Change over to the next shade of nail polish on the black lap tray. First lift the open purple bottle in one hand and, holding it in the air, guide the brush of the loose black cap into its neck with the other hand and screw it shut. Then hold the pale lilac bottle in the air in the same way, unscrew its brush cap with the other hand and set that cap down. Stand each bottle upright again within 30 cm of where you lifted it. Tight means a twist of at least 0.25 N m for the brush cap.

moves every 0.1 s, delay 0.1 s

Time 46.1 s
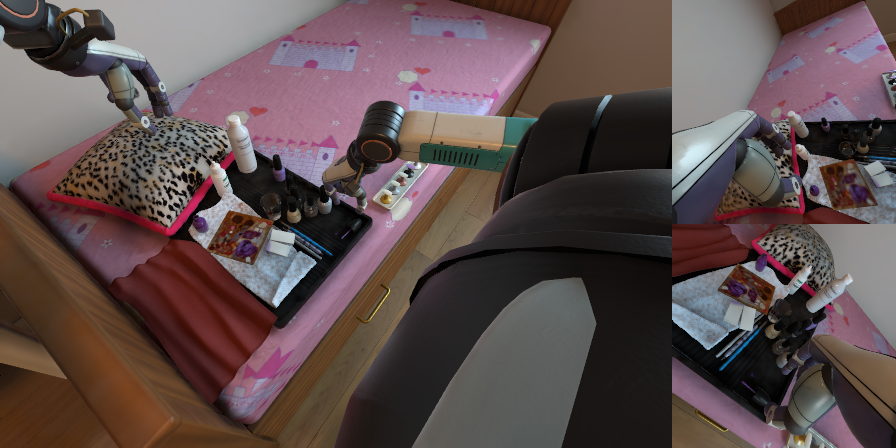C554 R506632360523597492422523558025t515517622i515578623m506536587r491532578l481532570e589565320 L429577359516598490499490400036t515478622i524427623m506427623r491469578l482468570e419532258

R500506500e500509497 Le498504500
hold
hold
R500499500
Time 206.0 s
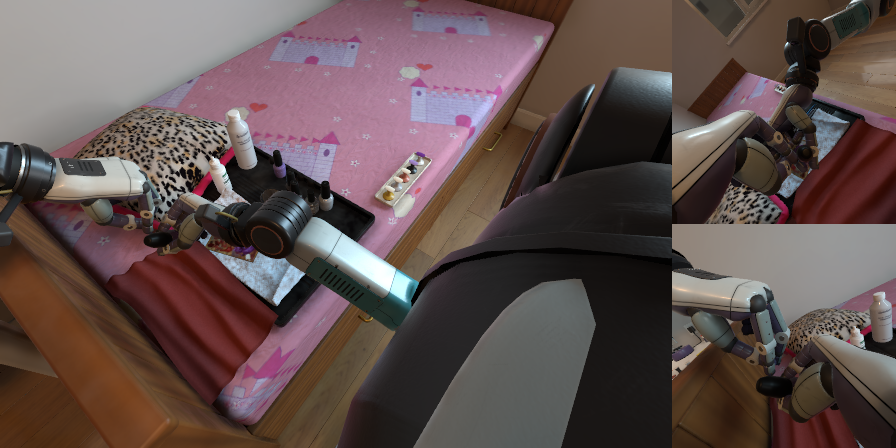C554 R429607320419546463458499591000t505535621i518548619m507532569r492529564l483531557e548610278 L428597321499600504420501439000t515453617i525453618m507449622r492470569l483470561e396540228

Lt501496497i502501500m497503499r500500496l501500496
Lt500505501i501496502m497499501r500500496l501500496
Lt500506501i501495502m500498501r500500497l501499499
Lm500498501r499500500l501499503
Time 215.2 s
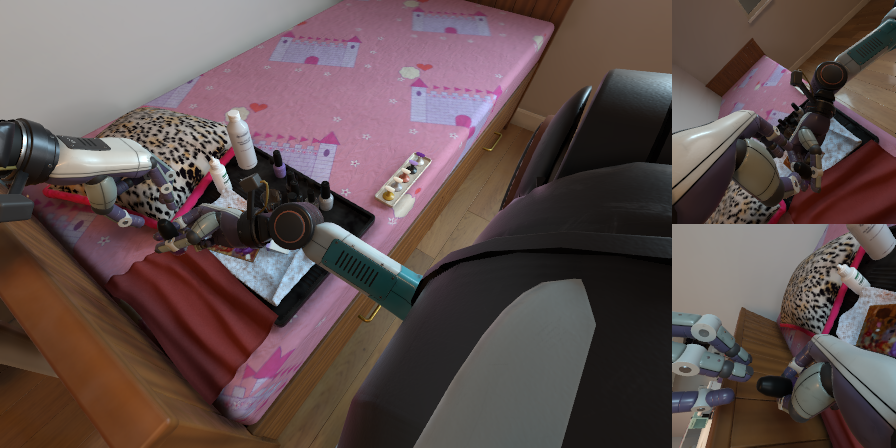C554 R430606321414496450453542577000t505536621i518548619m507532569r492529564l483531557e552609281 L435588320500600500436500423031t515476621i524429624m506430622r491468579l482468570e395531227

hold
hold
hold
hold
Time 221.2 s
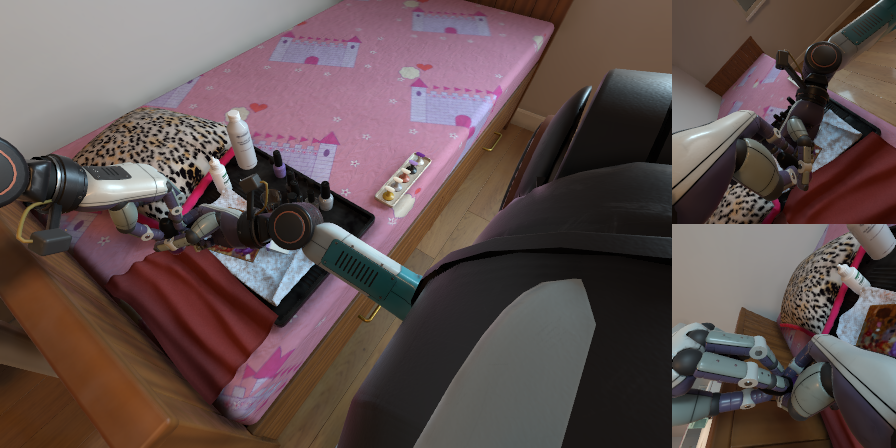C554 R430606320414496450453542577000t508537621i518548619m507532569r492529564l483531557e552609281 L435599321498600502436500423015t515467621i524437623m506436623r492472565l484469556e395536227

Lt502488495m500509496
Lt502489496m500508497
hold
Lt502487495i498508498m500510496
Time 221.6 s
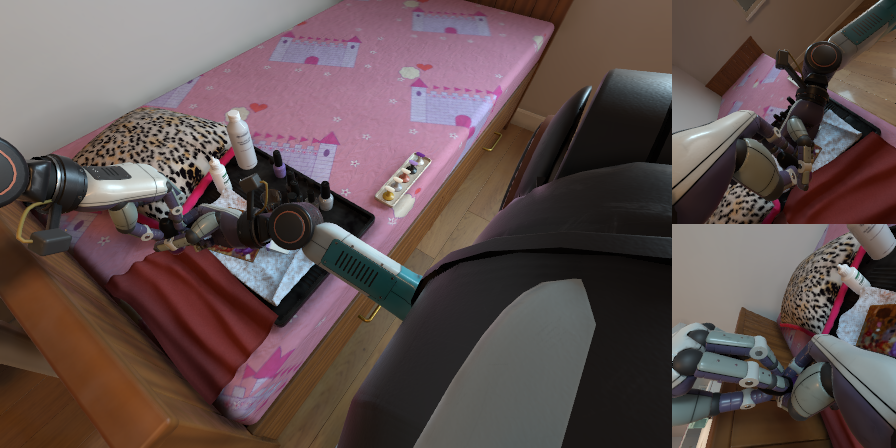C554 R430606320414496450453542578000t507537621i518548619m507532569r492529564l483531557e552609281 L435599321498600502436500423015t516467621i524437623m506436623r492472565l484469556e395536226

Lt502485494i498509498m499511496
Lt502483493i498510497m499512495
hold
hold
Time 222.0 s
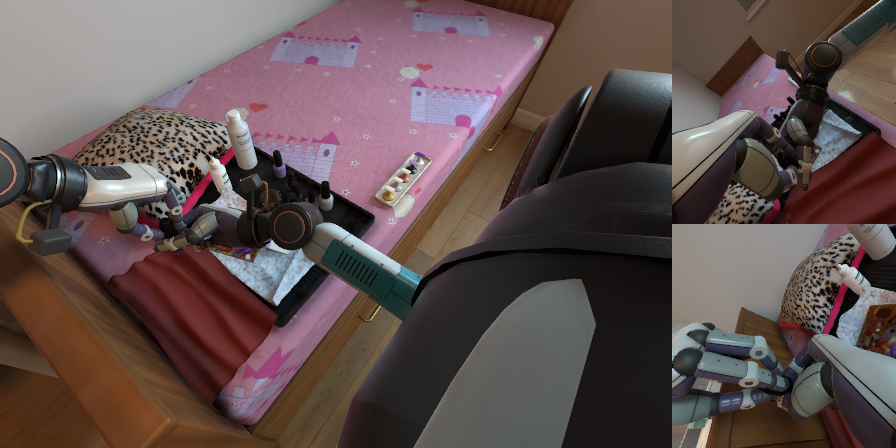C554 R430606320414496450453542578000t508537621i518548619m507532569r492529564l483531557e552609281 L435599321498600502436500423015t516467621i524437623m506436623r492472565l484469556e395536227

Lt502486495i498508498m500510496
Lt501489497i499507499m500508497
hold
Lt502487495i499508498m500509496
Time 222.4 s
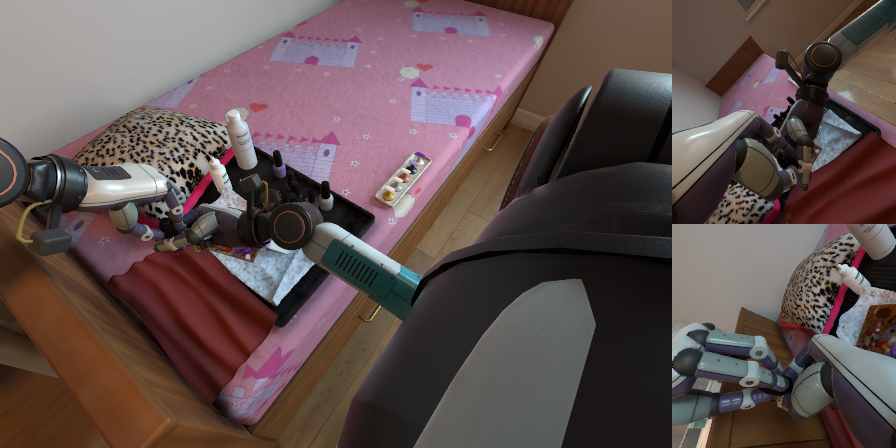C554 R430606320414496450453542577000t508537621i518548619m507532569r492529564l483531557e552609281 L435599321498600502436500423015t516467621i524437623m506436623r492472565l484469556e395536227

Lt502484494i498509497m500511496
Lt502486495i498508498m500509497
Lt502485494i498509498m499511496
Lt502487495i498508498m499510496
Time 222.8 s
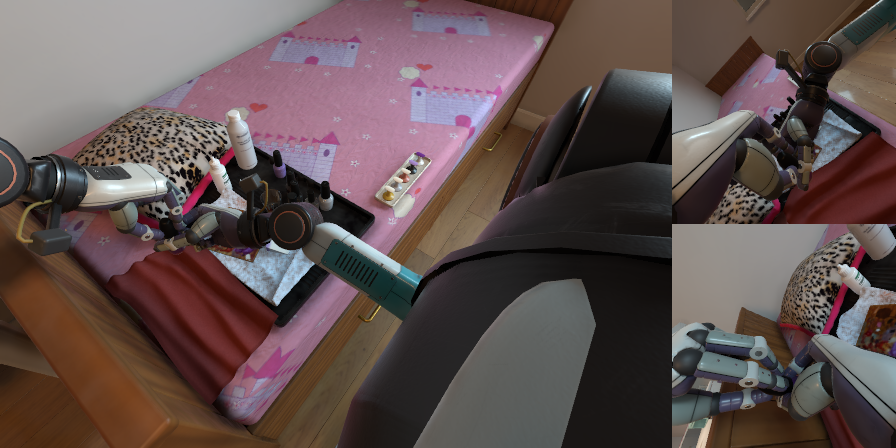C554 R430606320414496450453542578000t507537621i518548619m507532569r492529564l483531557e552609281 L435599321498600502436500423015t516467621i524437623m506436623r492472565l484469556e395536227

Lt501489496i499507498m500509497
Lt502488496i499508498
Lt502486495i499509498m500510496
Lt501489496i498507498m499509496
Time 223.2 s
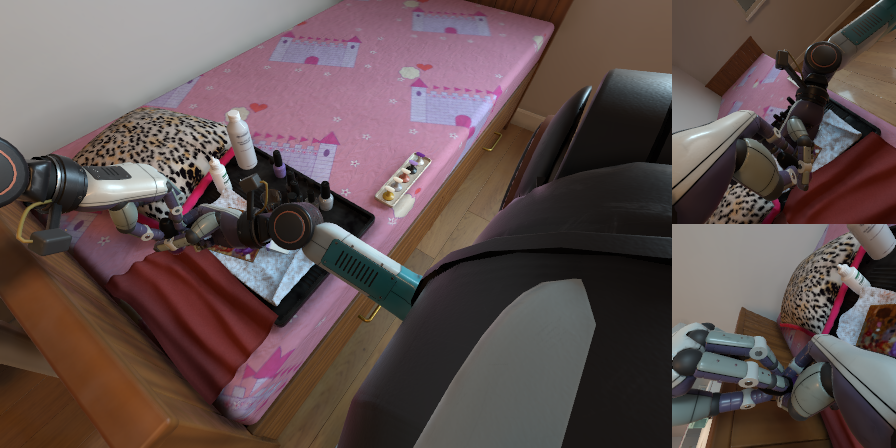C554 R430606320414496450453542577000t507537621i518548619m507532569r492529564l483531557e552609281 L435599321498600502436500423015t516467621i524437623m506436623r492472565l484469556e395536227

hold
Lt502487495i498508498m500510496
Lt502485494i499509498
Lt503483493i499511497m500511495
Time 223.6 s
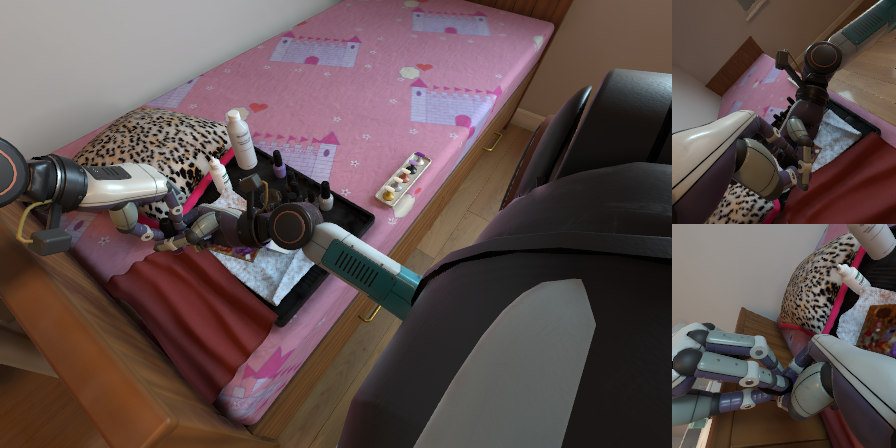C554 R430606320414496450453542577000t507538621i518548619m507532569r492529564l483531557e552609281 L435599321498600502436500423015t515467621i523437623m506436623r492472565l484469556e395536227

Lt502483493
Rt507523490i502492496r500500501l502500500 Lm499512495
Rt499487499i499508502r500500501
Rt498480499i498507501r500500499
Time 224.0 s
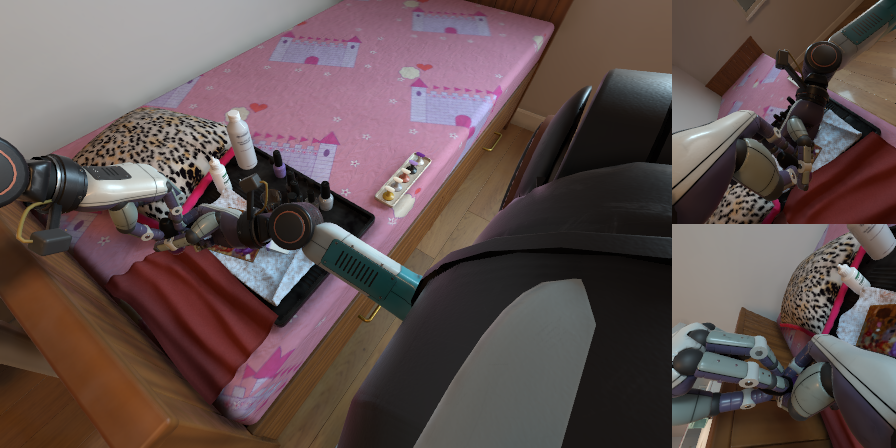C554 R430606320414496450453542578000t507538621i519548619m507532570r492529564l483531556e552609281 L435599321498600502436500423015t516466621i524437623m506436623r492472565l484469556e395536227

Rt498480500i497509502r500500499
Rt499488499i497512502 Lt501489496i498506498m500507497
Rt499495500i498514503
Rt500501500i500510502 Lt501488496i498506499
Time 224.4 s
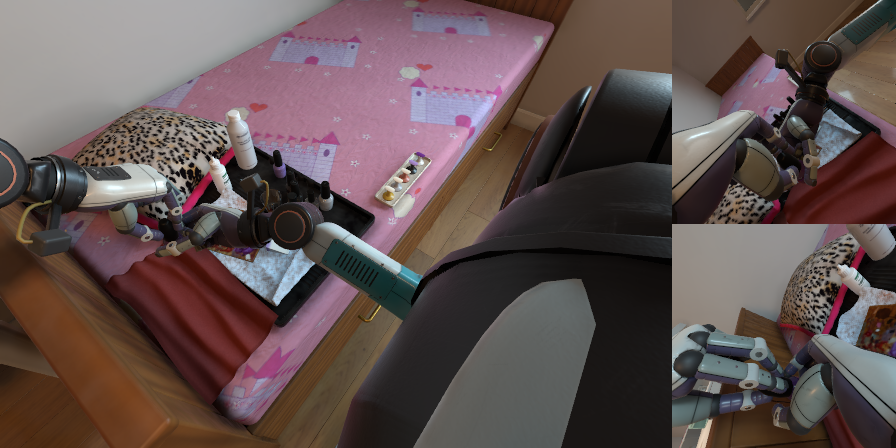C554 R430606321414496450453542578011t506519621i517558621m507532569r493529565l484530556e552609281 L435599321498600502436500423015t516467621i524438622m506437622r492472565l484469556e395536226

Rt501502501i503505501 Lm500507498
Rt501503501
Ri503500500
Rt501501500
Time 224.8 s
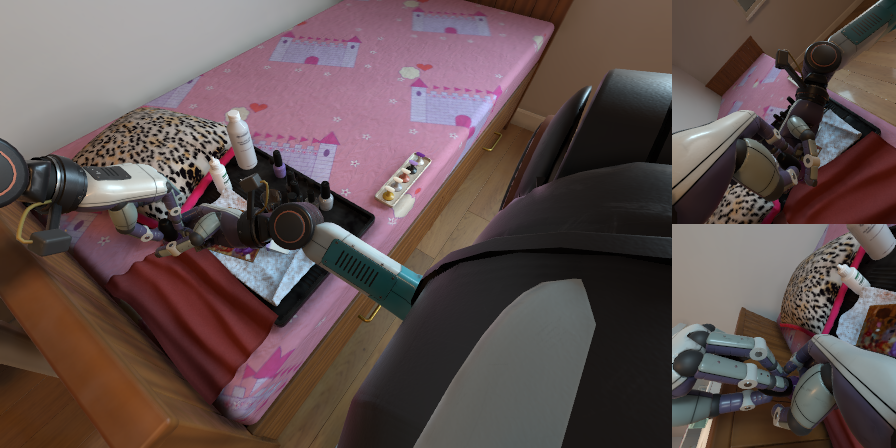C554 R430606321414496450453542577015t506520621i519568623m507532569r493529565l484530556e552609281 L435599321498600502436500423015t516468621i523437623m506437623r492472565l484469556e395536226

Rt501501500i502501500
hold
hold
hold
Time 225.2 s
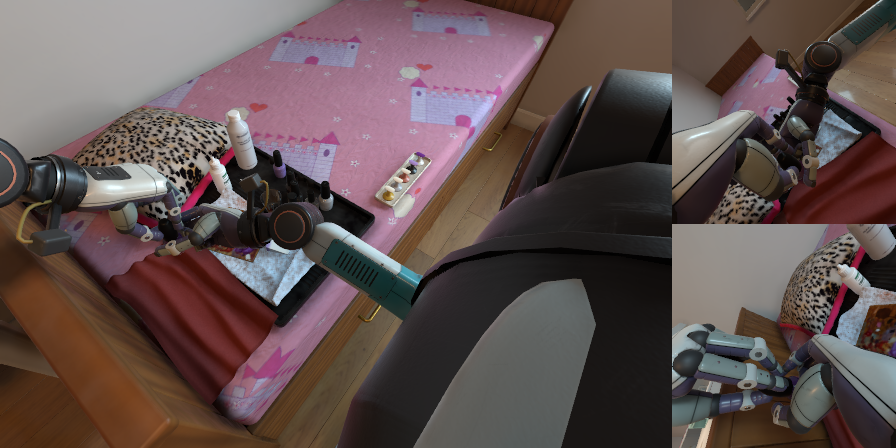C554 R430606321414496450453542577014t507521621i521569623m507532569r493529565l484530556e552609281 L435599321498600502436500423015t516468621i523437623m506437623r492472565l484469556e395536226

R499500498
hold
Lt499488496
hold
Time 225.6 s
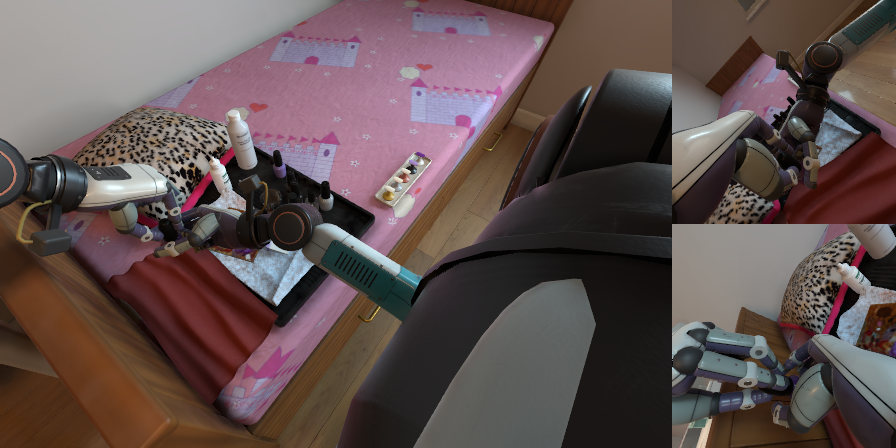C554 R430606320414496450453542577014t507521621i521569623m507532569r493529565l484530556e552609280 L435599321498600502436500423015t516468621i523437623m506437623r492472565l484469556e395536226

hold
hold
hold
hold
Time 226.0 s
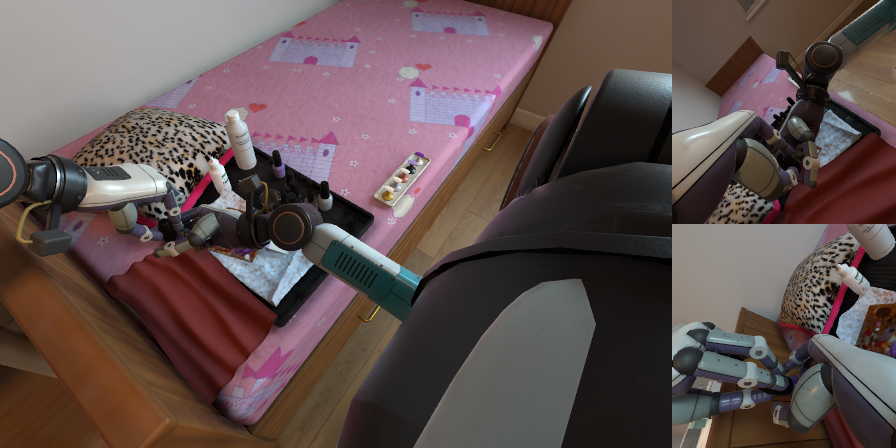C554 R430606320414496450453542577014t507521621i521569623m507532569r493529565l484530556e552609280 L435599321498600502436500423015t515468621i523438623m506437623r492472565l484469556e395536226

L499492499
L499484500
L500477500
L502475500
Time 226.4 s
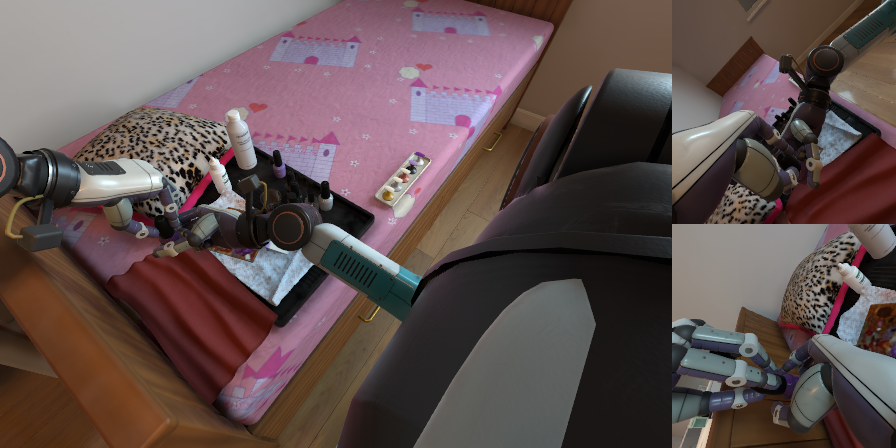C554 R430606320414496449453542577014t507521621i521569623m507532569r493529565l484530556e552609280 L435595321498600502436501423016t515468621i523438623m506437623r492472565l484469556e395534226

L501475500
L500478499
L500488499e499491499
hold
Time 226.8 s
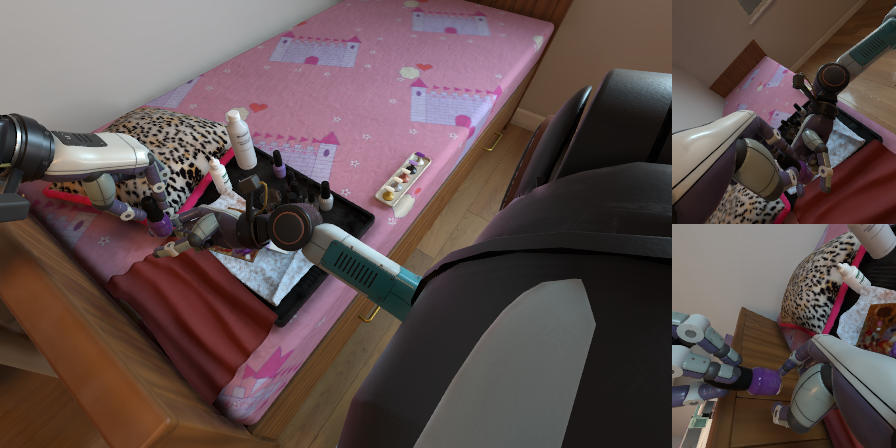C554 R430606320414496450453542577014t507521621i521569623m507532569r493529565l484530556e552609280 L435585320498600502436500423016t515468621i523438623m506437623r492472565l484469556e394529225

hold
hold
hold
hold
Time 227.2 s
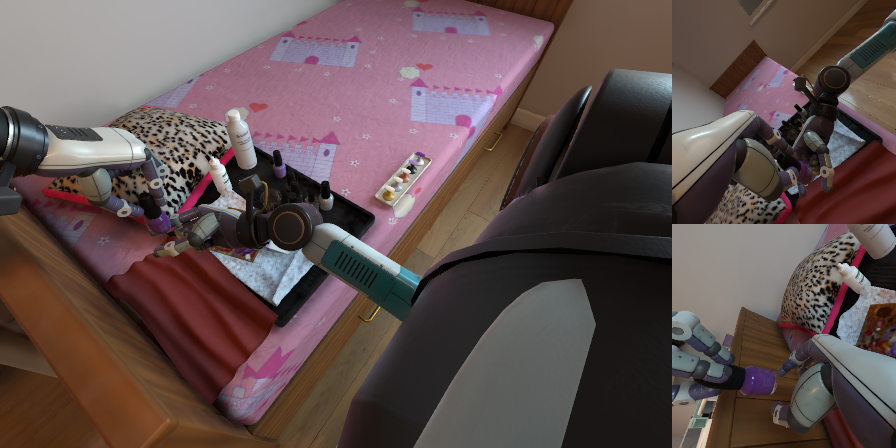C554 R430606320414496450453542577014t507521621i521569623m507532569r493529565l484530556e552609280 L435584320498600502436500423016t515468621i523438623m506437623r492472565l484469556e394528225

hold
hold
hold
hold
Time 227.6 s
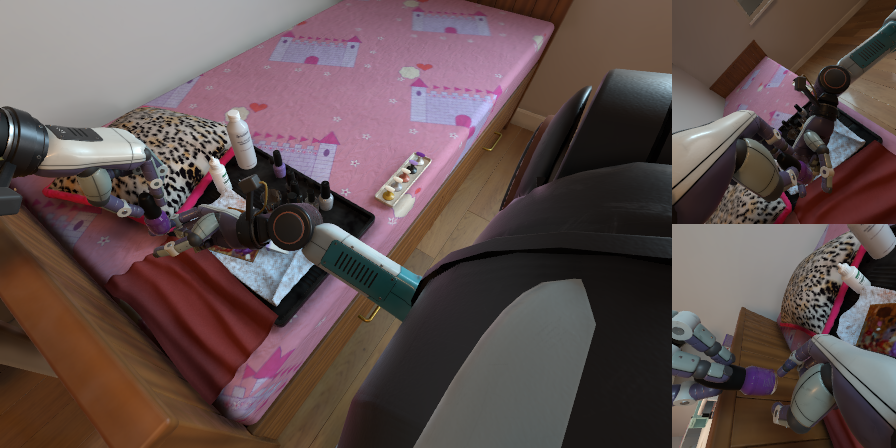C554 R430606320414496450453542577014t507521621i521569623m507532569r493529565l484530556e552609280 L435584320498600502436500423016t515468621i523438623m506437623r492472565l484469556e394528225

hold
hold
hold
hold
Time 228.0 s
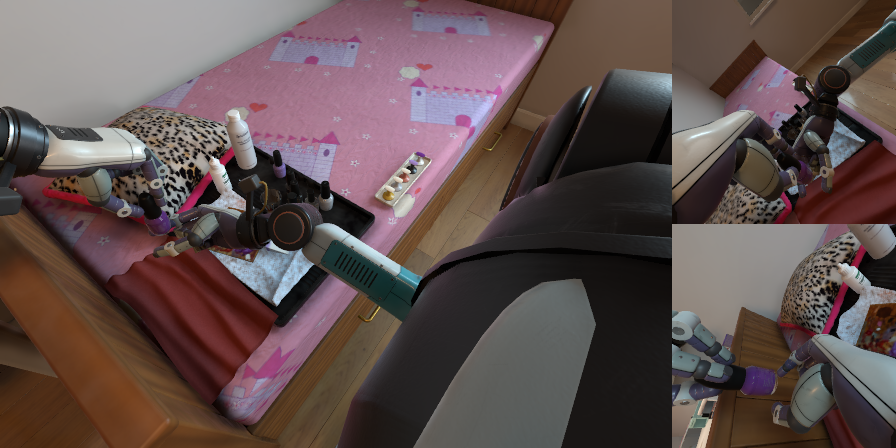C554 R430606320414496450453542577014t507521621i521569623m507532569r493529565l484530556e552609280 L435584320498600502436500423016t515468621i523438623m506437623r492472565l484469556e394528226

hold
hold
hold
hold
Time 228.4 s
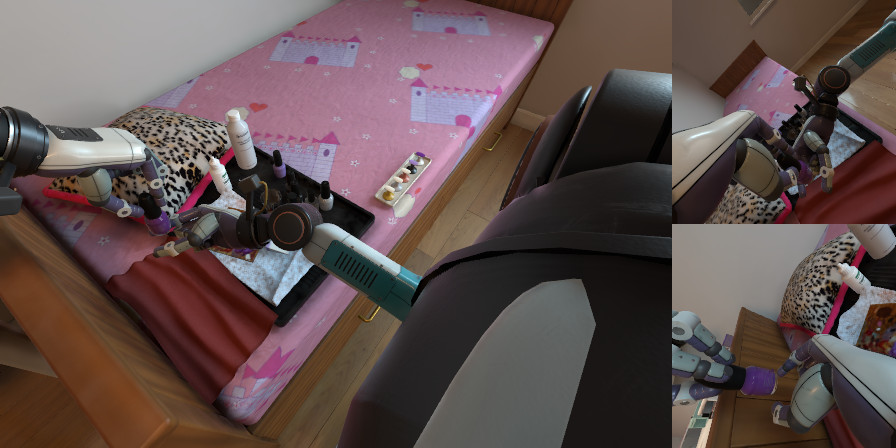C554 R430606320414496450453542577014t507521621i521569623m507532569r493529565l484530556e552609280 L435584320498600502436500423016t515468621i523438623m506437623r492472565l484469556e394528226

hold
hold
hold
hold
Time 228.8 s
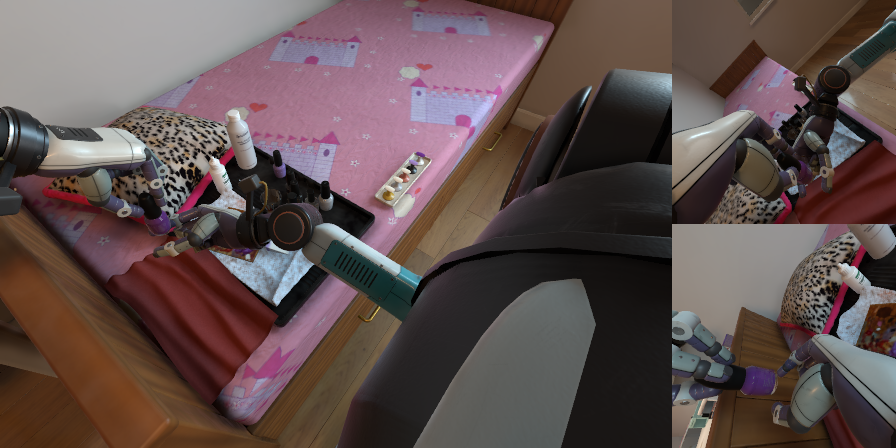C554 R430606320414496450453542577014t507521621i521569623m507532569r493529565l484530556e552609280 L435584320498600502436500423016t515468621i523438623m506437623r492472565l484469556e394528225

hold
hold
hold
R511501506503500498500t508499501i498503500m499502513r499502511l499501510
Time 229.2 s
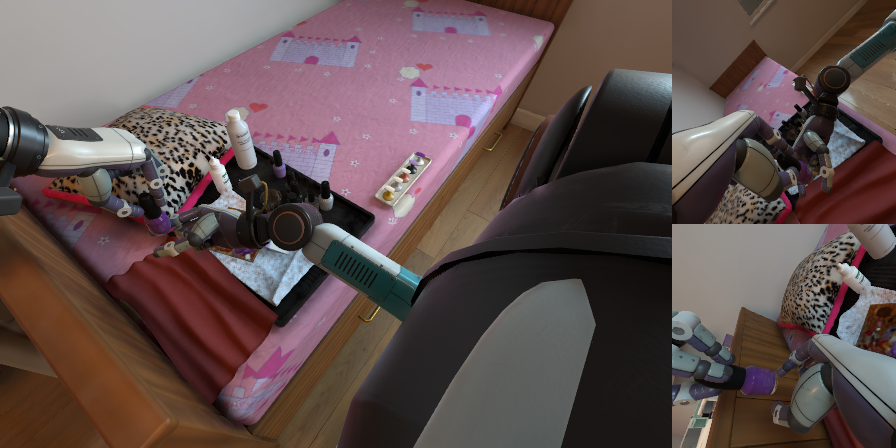C554 R430606320414496450453542577014t507521621i521569623m507532569r493529565l484530556e552609280 L435584320498600502436500423016t515468621i523438623m506437623r492472565l484469556e394528225

R522503514506500496500t508495501i495509500r499501510
R526503525509499495500i495509500 L501499500
R526502534510499494500t502496500i496507500m500503508r499501503 L500500501500499500500
R524501540510499494500r499501503l499500502 L497506509501494500500
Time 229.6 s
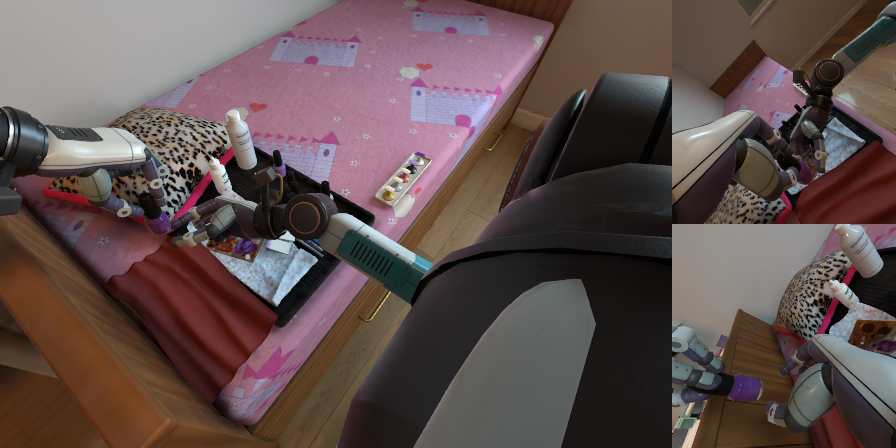C554 R438608326414505449455538581022t514518622i517576623m506534581r492530574l483531565e558606285 L435584320498600502436500423016t515468621i523438623m506437623r492472565l484469556e394528225

R522500543510499494500m500501503l499500502 L495513518502489499500
R521500546510499493500m500501501r500501502l500501505 L493519524502485498500
R521500546511500493500l500501504 L491520526502483498500t500486495m500507497
R521500546511500494500 L491519526502483498500t500484494i499507498m500508496
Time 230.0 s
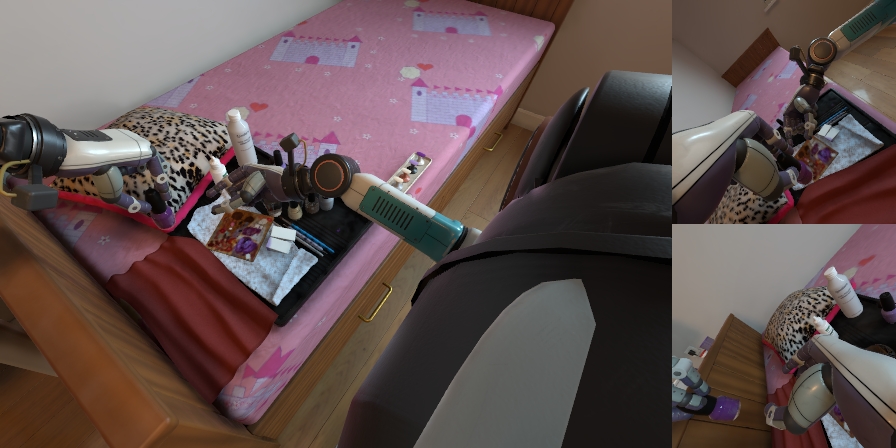C554 R448609345416521450457529585026t515516622i515579623m506536586r491531577l482531568e565600299 L433590327499600504449503414015t515468621i523438623m506437623r492472565l484469556e396530229

R521500545510499494500 L491519526502483498500t501482494i499509498m500509496e510506517
R520500545510499494500 L492520526502482498500t501481493m500510496e511506517
R520500545510500494500 L491520526503482498500t501482493e512508517
R520500544510500493500 L491520526503483498500
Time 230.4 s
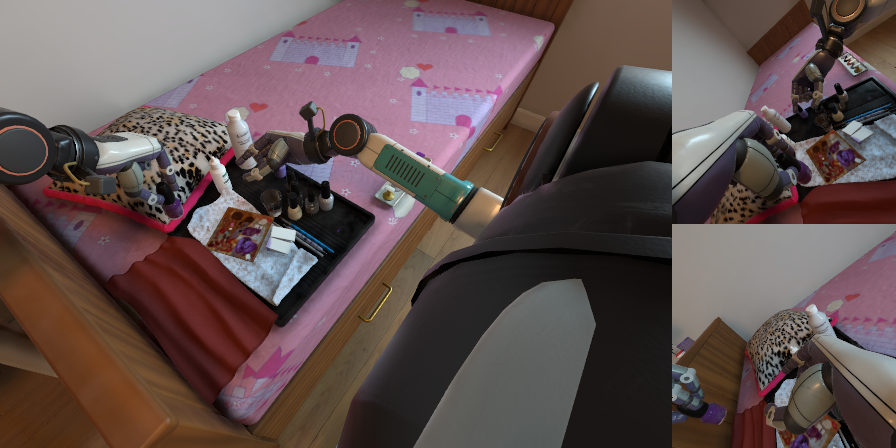C554 R457609366419536454458519589027t515516622i515579623m506536586r491532578l482532570e567593311 L429599339502600506473506404015t515467621i523438623m506437623r492472565l484469556e400534237

R520500544511500493500 L491521526502483498500
R520500545511500494500 L492524526502482498500
R520502545510499494500 L492527525503483499500
R519507543510499493500 L494531519502487499500
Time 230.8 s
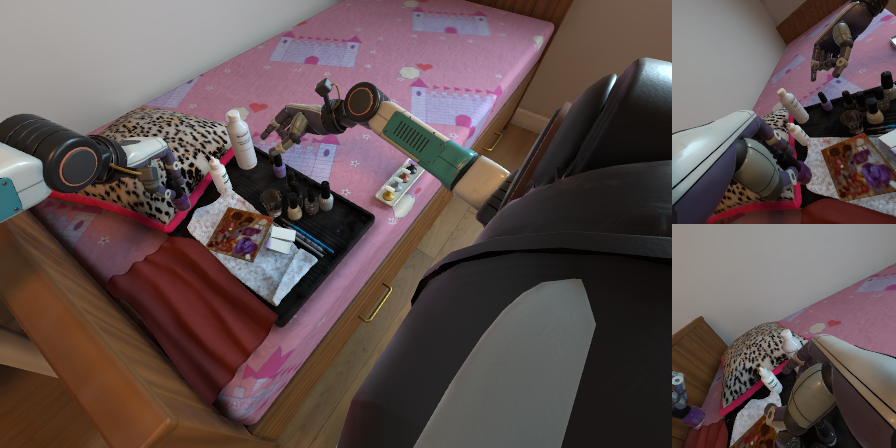C554 R466610386424551460459509591027t515516622i515579623m506536586r491532578l482532570e565587320 L425609351503599510500510400015t515467621i524439623m506437623r492472565l484469556e407540245

R517514539509500494500 L496534512501492500500e520531510
R512526526506500496500 L497531505e516532503
R507534514504500497500 L499526501501499500500e512527499
R502533505 L500519500t502485494i499507498m500509496e509519499
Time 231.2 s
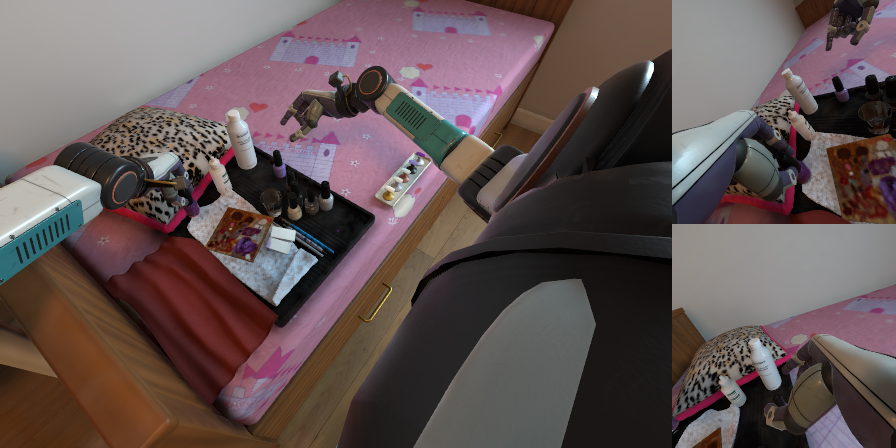C554 R474618403429562466458501591027t515516622i515579623m506536586r491532578l482532570e558585326 L423623357503599511513511401015t515467621i524439623m506437623r492472565l484469556e416553250

R500528501 L500514500t501488496i499505499m500507498e507514500
R500521499 L500507500
R500514499 L500502499m500507497
R500507500 Lt501488496
